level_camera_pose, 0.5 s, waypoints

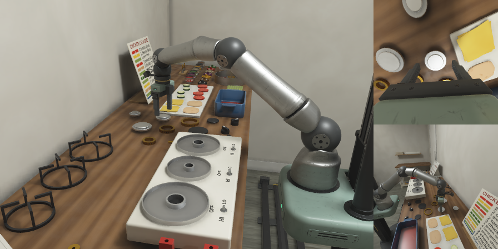R -96 469 1310, 1 100 0, 52 0 86, 82. Base. Camera 518, 0 38 93, 100 -1 0
R476617578501600500552500586082 B500500500

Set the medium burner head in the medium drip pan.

R476625577500600500552500585082
